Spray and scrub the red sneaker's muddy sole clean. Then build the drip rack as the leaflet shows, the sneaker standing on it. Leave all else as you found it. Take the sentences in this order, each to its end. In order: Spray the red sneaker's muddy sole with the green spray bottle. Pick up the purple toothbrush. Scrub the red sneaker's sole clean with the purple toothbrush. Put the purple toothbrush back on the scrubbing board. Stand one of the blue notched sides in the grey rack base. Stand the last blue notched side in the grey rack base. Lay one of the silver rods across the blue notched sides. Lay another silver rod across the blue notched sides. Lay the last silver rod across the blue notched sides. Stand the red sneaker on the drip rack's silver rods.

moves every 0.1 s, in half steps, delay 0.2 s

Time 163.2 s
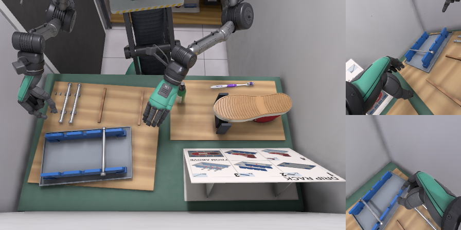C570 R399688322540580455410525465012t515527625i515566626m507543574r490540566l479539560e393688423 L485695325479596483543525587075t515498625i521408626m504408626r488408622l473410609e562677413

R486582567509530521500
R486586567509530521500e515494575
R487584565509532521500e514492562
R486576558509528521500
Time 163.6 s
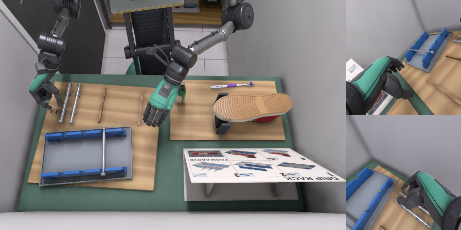C570 R396703334520587454402514484012t515527625i515566626m507543574r490540566l479539560e396688440 L485695325479596483543525587075t515498625i521408626m504408626r488408622l473410609e562677413

R488564551508524517500
R492548535505518512500
R496530524504512507500
R497514512
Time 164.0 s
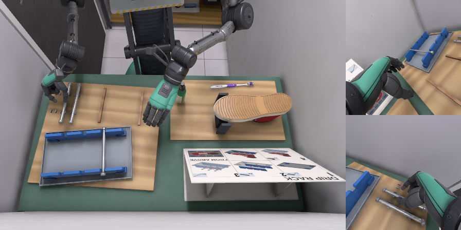C570 R392717345501590457400502502012t515527625i515566626m507543574r490540566l479539560e400687448 L485695325479596483543525587075t515498625i521408626m504408626r488408622l473410609e562677413

R499504504
hold
hold
R502504501
R501510502499500502500
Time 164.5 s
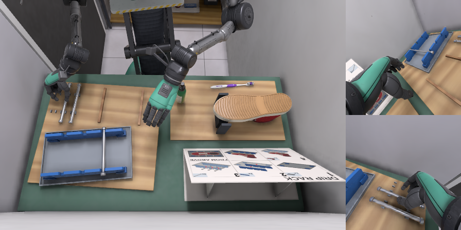C570 R392719346499591458400501504012t515527625i515566626m507543574r490540566l479539560e401687449 L485695325479596483543525587075t515498625i521408626m504408626r488408622l473410609e562677413

R503520505e488494505
R502524507e482492505
R503526505498500499500e488494505
R503524505e498498506
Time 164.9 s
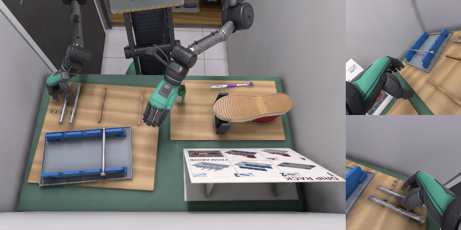C570 R393723347498590457400500504012t515527625i515566626m507543574r490540566l479539560e399686450 L485695325479596483543525587075t515498625i521408626m504408626r488408622l473410609e562677413

R501516502e501500502
R500510500
hold
hold
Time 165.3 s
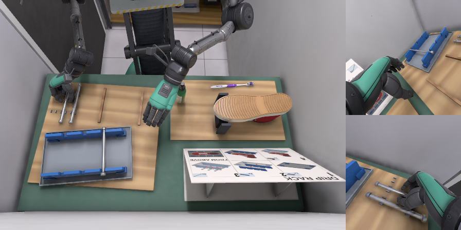C570 R393727348498590457400500504012t515527625i515566626m507543574r490540566l479539560e399685450 L485695325479596483543525587075t515498625i521408626m504408626r488408622l473410609e562677413

hold
Rt500505500i500493500
hold
Rt500506500i501492500
Rt500505500i501491499
Rt500505500i501491499
